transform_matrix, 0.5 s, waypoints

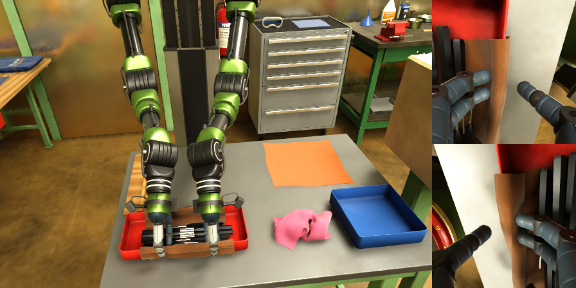R 810 -14 901, 27 1 -96, -96 -3 -27, 29, tips 0 -24 145, 12 23 147, -12 23 146. L 797 114 893, 21 3 -98, 97 11 21, 31, tips 0 24 145, 12 -24 146, -12 -24 147. Base. Camera 1353 162 1560, -84 -4 -54, -3 100 -4
right matrix: 0.034 -0.962 0.272 0.810 -0.999 -0.034 0.005 -0.014 0.004 -0.272 -0.962 0.901; gripper: 0.029; thumb: 0.000 -0.024 0.145; index: 0.012 0.023 0.147; middle: -0.012 0.023 0.146
left matrix: -0.115 0.972 0.207 0.797 0.993 0.112 0.026 0.114 0.002 0.209 -0.978 0.893; gripper: 0.031; thumb: 0.000 0.024 0.145; index: 0.012 -0.024 0.146; middle: -0.012 -0.024 0.147
base: 0.000 0.000 0.000

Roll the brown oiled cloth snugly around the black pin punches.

right matrix: 0.034 -0.962 0.272 0.809 -0.999 -0.034 0.005 -0.013 0.005 -0.272 -0.962 0.898; gripper: 0.030; thumb: 0.000 -0.023 0.146; middle: -0.012 0.024 0.146
left matrix: -0.115 0.971 0.208 0.797 0.993 0.112 0.026 0.114 0.002 0.210 -0.978 0.890; thumb: 0.000 0.025 0.145; index: 0.012 -0.024 0.147; middle: -0.012 -0.023 0.146
